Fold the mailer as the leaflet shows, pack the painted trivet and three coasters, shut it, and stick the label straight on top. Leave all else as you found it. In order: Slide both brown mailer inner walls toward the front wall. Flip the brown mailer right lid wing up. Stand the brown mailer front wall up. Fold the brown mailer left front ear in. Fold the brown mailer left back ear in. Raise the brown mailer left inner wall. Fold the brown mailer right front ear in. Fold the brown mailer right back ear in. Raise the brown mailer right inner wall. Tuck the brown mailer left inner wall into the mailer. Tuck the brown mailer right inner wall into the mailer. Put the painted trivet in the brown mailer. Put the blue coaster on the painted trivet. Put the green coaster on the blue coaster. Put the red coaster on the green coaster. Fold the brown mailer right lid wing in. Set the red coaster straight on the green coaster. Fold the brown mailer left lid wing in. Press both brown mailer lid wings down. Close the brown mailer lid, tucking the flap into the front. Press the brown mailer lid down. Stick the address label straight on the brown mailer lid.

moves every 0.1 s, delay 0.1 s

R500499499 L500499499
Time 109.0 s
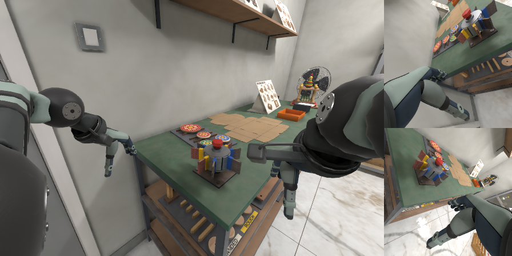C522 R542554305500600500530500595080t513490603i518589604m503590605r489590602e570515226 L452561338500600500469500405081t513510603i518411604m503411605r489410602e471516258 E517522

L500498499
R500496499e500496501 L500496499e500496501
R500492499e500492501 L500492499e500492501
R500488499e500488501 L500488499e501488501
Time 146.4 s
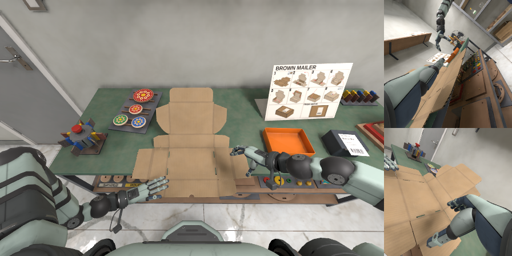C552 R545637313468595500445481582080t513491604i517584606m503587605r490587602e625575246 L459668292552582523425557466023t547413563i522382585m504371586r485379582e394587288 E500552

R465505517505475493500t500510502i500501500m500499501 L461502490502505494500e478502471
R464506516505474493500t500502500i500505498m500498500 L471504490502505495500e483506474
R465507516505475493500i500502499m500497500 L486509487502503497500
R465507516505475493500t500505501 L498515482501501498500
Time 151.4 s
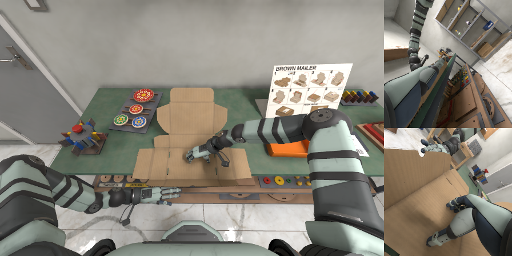C552 R508665330497600501400497501077t514491604i517581606m504582604r490584602e580571305 L473673291555583507418556489023t547413563i522382585m504371585r487380584e393591286 E500552

Rt499506501m500501501 L495483532499509512500e508460515
Ri500501500 L495485536499507514500e513461517
L496491534499503514500r497499498e516468515
L497499529499501512500r496500499e514482512
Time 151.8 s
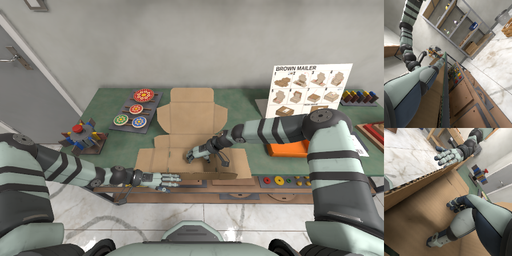C552 R508665330497600501400497501078t514491603i517581606m504581604r490584602e580572305 L470667302540591501409540498024t547413563i522382585m504371585r488377581e396576291 E500552

L498506525499499509500r495499498e512494510
Ri500501500 L499508519500499506500
L500505512r494500499
Rt499505502 L502499498499498498500r493500500
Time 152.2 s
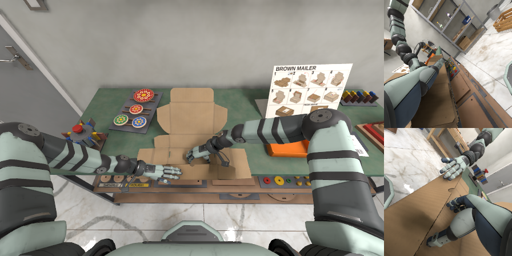C552 R508665330497600501400497501078t514491603i517582606m504582604r490584602e579572305 L468669310530595501405530500024t547413563i522382585m504371585r490375578e401572296 E500552

L504494483499498492500r492501502
Rt499505501 L504496473500497489500r492503503
Rt499507501i500499500 L505504471500496489500i500501500r492503503
Rt499512502i500496500m500499501 L505510472500495489500i501498497
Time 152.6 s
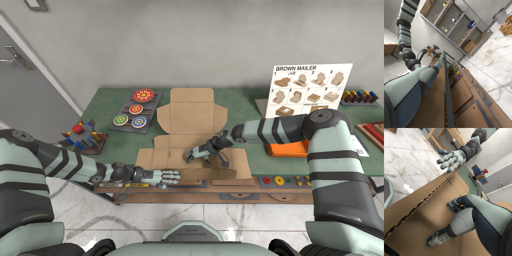C552 R508665330497600501400497501078t514491604i517582606m504581604r490584602e580572305 L470668302541591502409541497024t547413563i522382584m504371585r484376579e397574292 E500552

Rt499514502i500495500 L503512474500494489500
Rt499512502i500498500 L496507476500497493500r497501502
Rt499510502m499500501 L486500478500502499500i500497496r502501502
Rt499508502i500501500 L477494479500505504500r505501501
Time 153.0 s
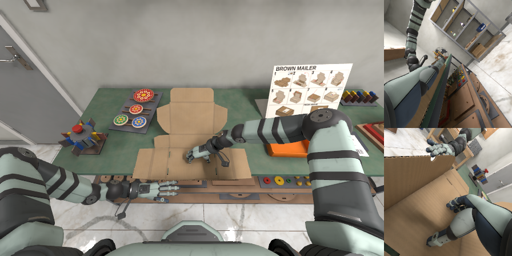C552 R508665330497600501400497501076t514492604i517580606m504582604r490584602e580572305 L469671291552585504415552493023t547413563i523382585m504371585r479378581e392584287 E500552

L471492479499506505500r506500501
Rt499507501i500502500 L471491481499507506500
Rt499506501m500501501 L473491484499507506500
L481493489499505504500r501500500e496481494
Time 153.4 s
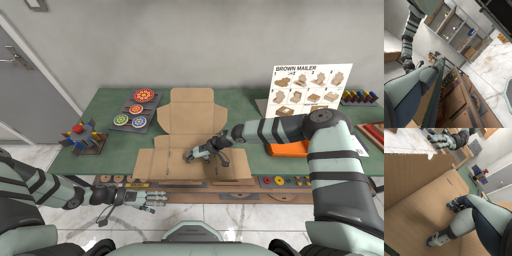C552 R508665330497600501400497501077t513491604i517581606m503582604r490584602e580572305 L457668282545589500411545501023t547413563i522382585m504371585r485378582e388575283 E500552

L491497495500503502500e496492494
L499499499500501501500e498498497
Lr500500499e501501501
Rt499506502 Lr500500499
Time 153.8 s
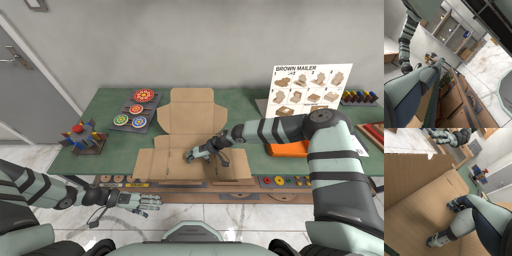C552 R508665330497600501400497501078t514491603i517582606m504582604r490584602e580572305 L453666280543590498410543504023t547413563i522382585m504371585r485379583e386570280 E500552

Lr500501500
Lt503501501i500498498m500500501
Rt499505501 Lt516516509i499505505m500505506r500500499
Lt518540525i497515513m500515513r501506504
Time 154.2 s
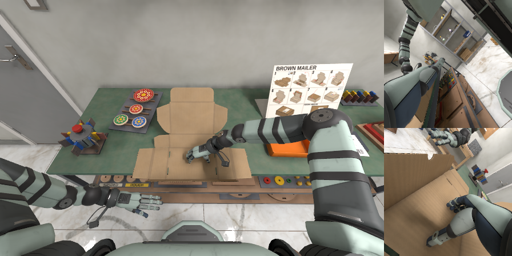C552 R508665330497600501400497501077t514491604i517582606m504581604r490584602e580571305 L453666280543590498410543504025t548414563i522382584m504371585r486382587e387570281 E500552

Lt500564537i496524518m500526516r503517511
Lt465578535i497524515m500529514r503523513
Lt454564521m500522509r503519509
Lt459540506m500515504
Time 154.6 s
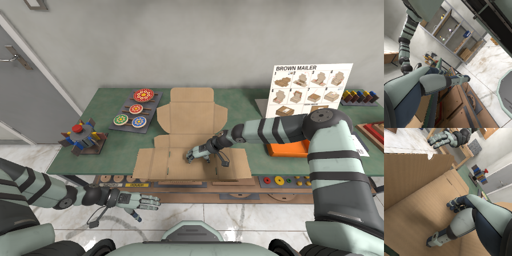C552 R508665330497600501400497501078t514491604i517582606m504581604r490584602e580571305 L453666280543590498410543504067t546482603i518406602m504399603r489401599e387570281 E500552

Lt481520497r501506502
Lt490508498
Ri500501500 L498495503500503502500t495499500i500504501m500505500r500506501
L495487507501509505500i500505502m500506500r500506500
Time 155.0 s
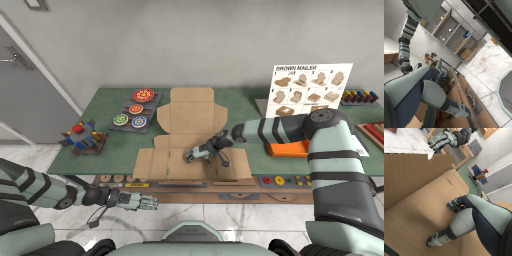C552 R508665330497600501400497501078t514491604i517582606m504581604r490584602e580571305 L453666280542591498410542504081t515510603i518410604m504410606r490409602e387570281 E500552

L492481511501514508500
L491481515501515509500t499496501m500499500
L491489519501513508500t500492502i499504501m500499500
L492499524501511506500t500499500i499500500
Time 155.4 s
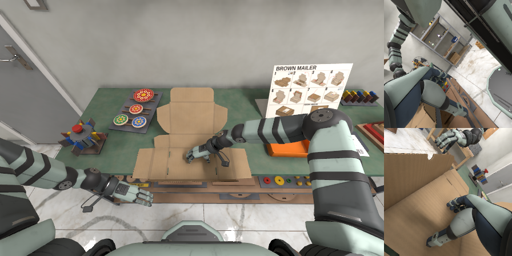C552 R508665330497600501400497501078t514491604i517583606m504581604r490584602e580571305 L449659285531595493408532523078t513505605i518415606m504414606r490415602e393558286 E500552

Rt499506501 L493503528501503505500t500497501i499500500m500502500
L497501530501491506500t500492501i500503501m500504500
L501498530501482507500t500485501i500508501m500506500
L505496531501479507500t500486501i500507501
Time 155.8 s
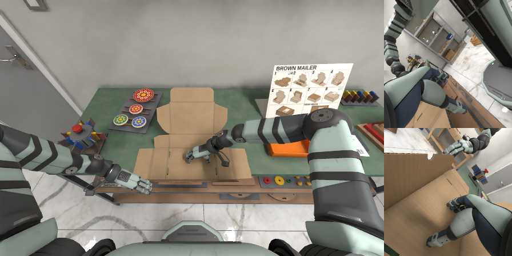C552 R508665329497600501400497501078t514491603i517583606m504582604r490584602e580571305 L446660297523597495405524521069t513499606i517417606m504416606r490415602e397555289 E500552

L510497531501483506500t500510498i500496499m499499500
L513499529501491503500
L516500526r499500500
L519500522
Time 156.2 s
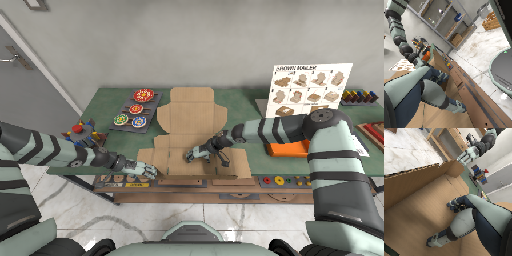C552 R508665330497600501400497501078t514491603i517583606m504582604r490584602e580571305 L450659309517598500402517502073t513502605i517416606m503417606r490415602e398554289 E500552

L522500518
L525501516
L526502515r499500500
L525503514
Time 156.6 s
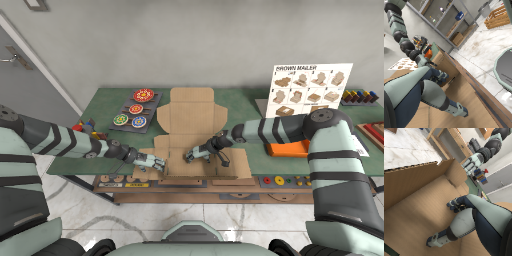C552 R508665330497600501400497501078t514491603i517583606m504582604r490584602e580571305 L459659317518598499402518502077t513506605i517415606m503417606r489415602e403556294 E500552

L523503506m500498500
L522504494m500499500
L520504484i501499499r501500500e505503504
L518504480e503503503
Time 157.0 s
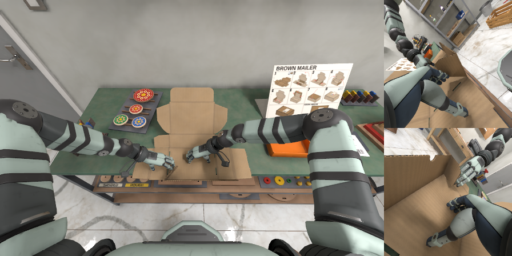C552 R508665329497600501400497501078t514491603i517583606m504582604r490584602e580571305 L469660317518598499402518502077t513506605i517416606m503415606r489415602e409558298 E500552

Li501499498e501501501
L498500502
L486498514i500498499
L479496522
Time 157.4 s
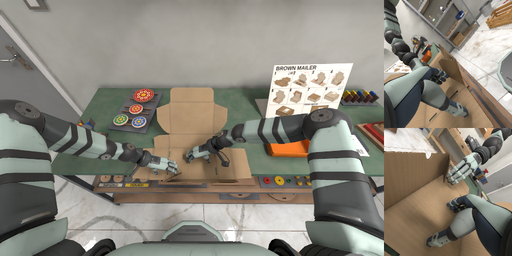C552 R508665330497600501400497501078t514491603i517583606m504582604r490584602e579571305 L470661314518598500402518502077t513506605i518416604m503415606r490415602e409559299 E500552

L475492522500494501500
L472487516500482502500i500500501
L473483512500473503500
R505515497 L476481511499471503500i500501501
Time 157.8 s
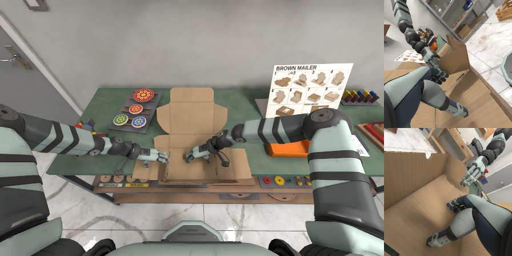C552 R508665329497600501400497501078t514491603i517583606m504582604r490584602e580571305 L459656322516599502402516485078t513506605i518415605m503415606r490415602e404556294 E500552

L482482513498472500500
L488487515496475496500
L492491515495477494500e486504487
L495492514494477493500e487505488
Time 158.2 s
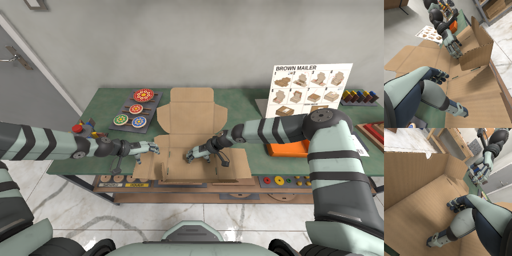C552 R508665330497600501400497501078t514491603i517583606m504582604r490584602e580571305 L452650328517598504416516448078t513506605i518416605m503415606r490415602e395551286 E500552

L498492512494477493500
L499494510494477493500
L500494510495478493500
L500495511495478493500
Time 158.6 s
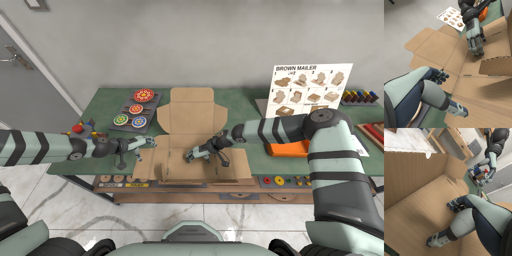C552 R508665330497600501400497501078t514491603i517583606m504582604r490584602e580571305 L451647333527596502441518422078t513506605i518416605m503415606r490415602e391553281 E500552

L501496512495478493500
L501497513495477492500
L501498516494477493500
L501499520494476494500
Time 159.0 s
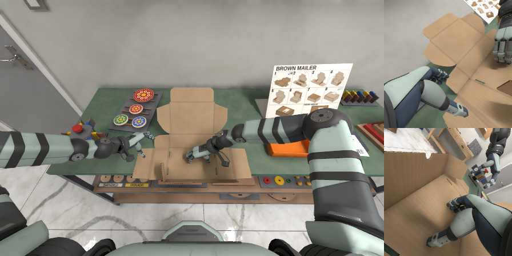C552 R508665330497600501400497501078t514491603i517583606m504582604r490584602e580571305 L451645338536593505472516405078t513506605i518416605m503415606r490415602e390554281 E500552

L502499524494476494500
L504500526493476494500
L508501527493476494500
L513502525494476494500
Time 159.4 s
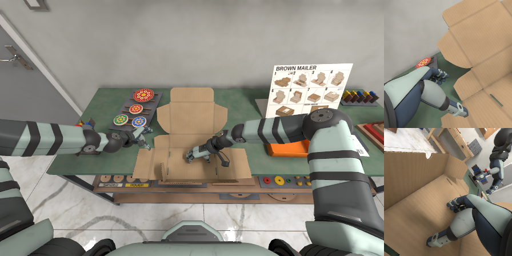C552 R508665330497600501400497501078t514491603i517583606m504582604r490584602e580571305 L452644348542590510508507401078t513506605i518416605m503415606r490415602e396553286 E500552

L516512518495485494500
L517527510498502495500
L513531495500513497500
L506519477503516500500
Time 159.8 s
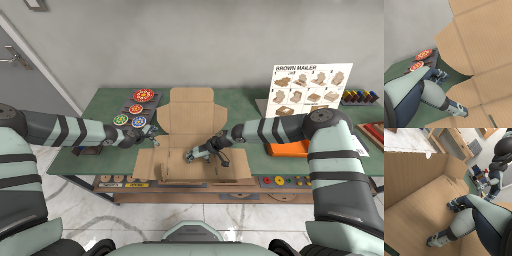C552 R507665330497600501400497501078t514491603i517583606m504582604r490584602e579571305 L458652354548587509519500402078t513506605i518416605m503415606r490415602e404557295 E500552

L502507464504515502500e482508488
R505514497 L502503459504515502500
L503505462505515506500
L504505473507516511500i500505502
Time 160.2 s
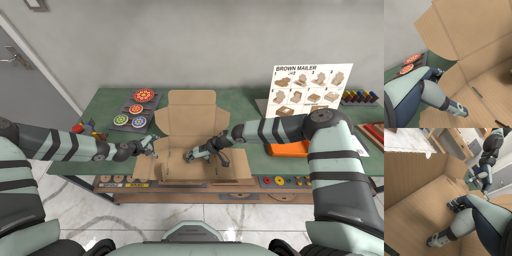C552 R508665330497600501400497501078t514491603i517583606m504582604r490584602e580571305 L459656340547588504497506400079t513506605i518413604m503415606r490415602e398561292 E500552

L504504484509516515500i500504501
L504504489510516516500
L502504491510516516500
L500504493510516516500
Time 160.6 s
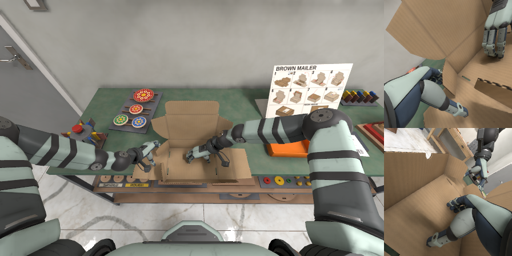C552 R508665330497600501400497501078t514491603i517583606m504582604r490584602e580571305 L460657333529595509472517406077t513506605i517417606m503415606r490415602e399561292 E500552

L500503494511516516500
L499503495511516516500
L499502496508512512500
L501501499504506506500
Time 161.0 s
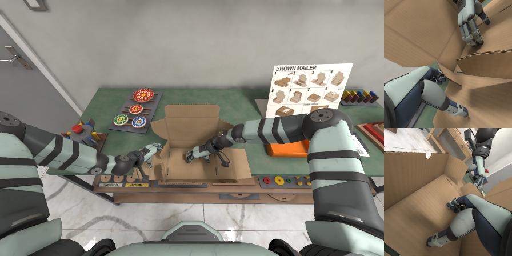C552 R508665330497600501400497501078t514491603i517583606m504582604r490584602e580571305 L459659331509598520447522418077t513506605i517417606m503415606r490415602e401561294 E500552

L501500500i501500500
hold
Li501499500
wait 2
L502501502
hold
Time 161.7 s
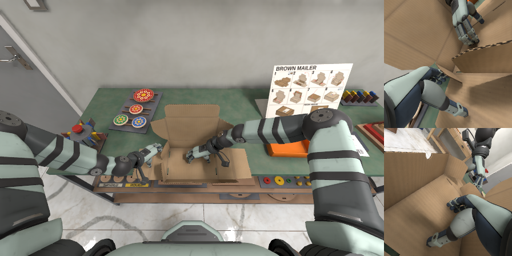C552 R508665330497600501400497501078t514491603i517583606m504582604r490584602e580571305 L458659331507597522444522420077t513506605i518416606m503415606r490415602e401560294 E500552

Li500499500
hold
L501500500
L501500500500501501500
L501501498504507507500i500501500
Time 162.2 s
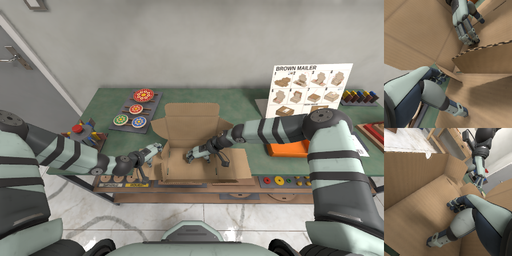C552 R508665330497600501400497501078t514491603i517583606m504582604r490584602e580571305 L459659331507597522444522420078t513506605i518415605m503415606r490415602e402561294 E500552

L501501496507513512500e502502501
L503501495504517508500e501498500
L507500497498519501500i500500499e504493501
L512500500494520498500e509493504
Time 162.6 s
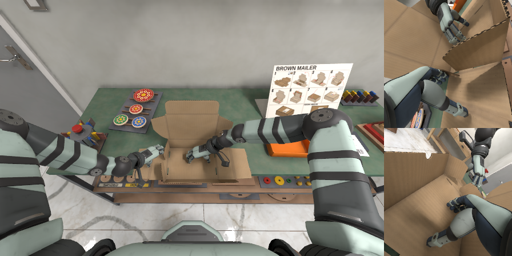C552 R508665330497600501400497501078t514491603i517583606m504582604r490584602e580571305 L459659330502596527428520434077t513506605i517416606m503415606r490415602e402560295 E500552

L516501503493520498500
L518501507494520498500i501499500
L519501512494520497500
L518502520494523498500
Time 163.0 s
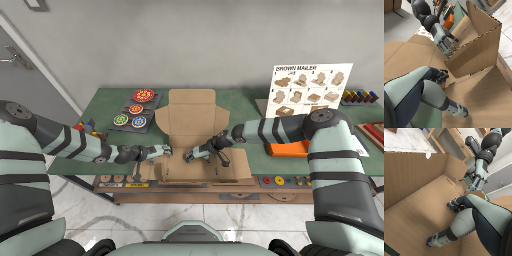C552 R508665330497600501400497501078t514491603i517583606m504582604r490584602e580571305 L466660331511598516412517456077t513506605i518416605m503416606r490415602e407557297 E500552

L517502527494527499500
L515501530495529499500m501500499
L512501525495527499500r499498500
L501500508497517499500
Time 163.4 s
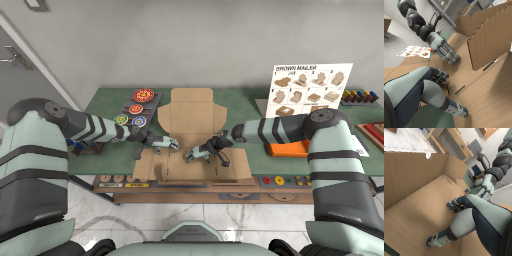C552 R508665329497600501400497501078t514491603i517583606m504582604r490584602e580571305 L472660341517599503402517492077t513506605i518416605m503416605r490416602e418562304 E500552

L490499491
L481497479500501500500
L475496477500500500500
L471495482500498498500
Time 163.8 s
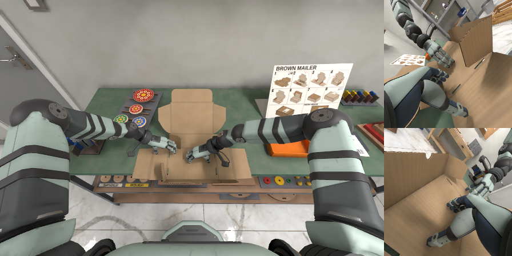C552 R508665329497600501400497501078t514491603i517583606m504582604r490584602e580571305 L467659337517598500402517502077t513506605i518416605m504416605r489415602e418563304 E500552

L469493488500496497500
L469492491500495496500
L469491490500495495500
L470493483500493491500
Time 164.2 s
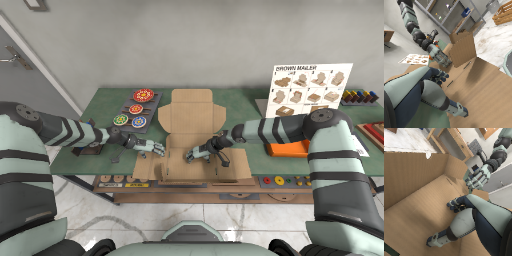C552 R508665329497600501400497501078t514491603i517583606m504582604r490584602e580571305 L454656332522597501403522497077t513506605i518416605m504416605r489415602e408559298 E500552

L474496474501491488500
L477499466502489487500e460512465
L480500463502489487500
L484501462502489486500
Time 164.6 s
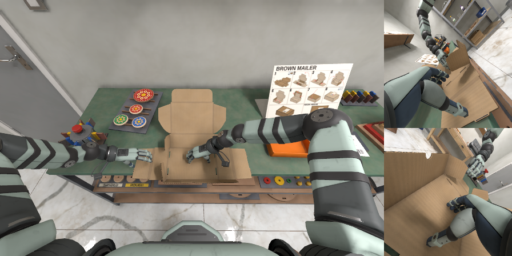C552 R508665330497600501400497501078t514491603i517583606m504582604r490584602e580571305 L443654320538592508409539484077t513506605i518416605m504416605r489415602e393561286 E500552

L488503463503489486500
L492510465504490486500
L496516468505491486500
L499519473505492488500
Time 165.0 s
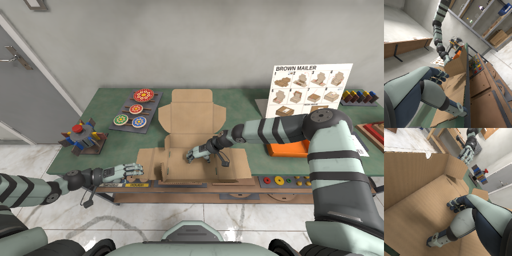C552 R508665330497600501400497501078t514491603i517583606m504582604r490584602e580571305 L439657306555581520423558474077t513506605i518416605m504416605r489415602e381570271 E500552

L500519478504493490500
L502519480504494490500
L503519482504494490500
L504519483504494490500
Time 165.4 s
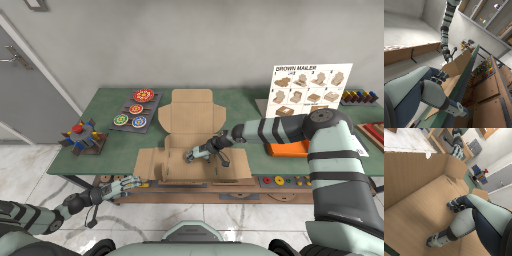C552 R508665330497600501400497501078t514491603i517583606m504582604r490584602e580572305 L439665297564570531436571471077t513506605i518416605m504416605r489415602e378587263 E500552

L504516485504494491500
L503509490
hold
hold
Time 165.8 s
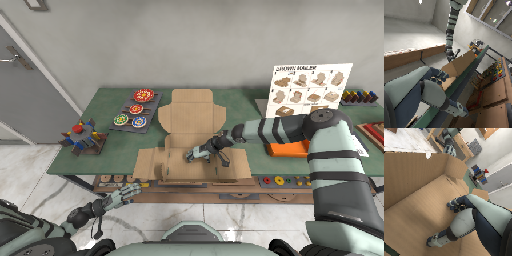C552 R508665330497600501400497501078t514491603i517583606m504582604r490584602e580572305 L439670292569562538446579471077t513506605i518416605m504416605r489415602e382602261 E500552

L503514502501499498500e508522495
L506527504502498495500e516541484
L508530505502497494500e519545477
L507524509502497495500e519538478
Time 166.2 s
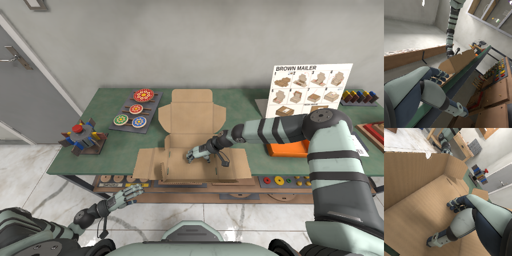C552 R508665330497600501400497501078t514491603i517583606m504582604r490584602e580572305 L441677293571557540450582471077t513506605i518416605m504416605r489415602e385611258 E500552

L507514523e513522489
L506502537e504505501
L504484530500499500500e490485506
L502470513499498499500e480470505
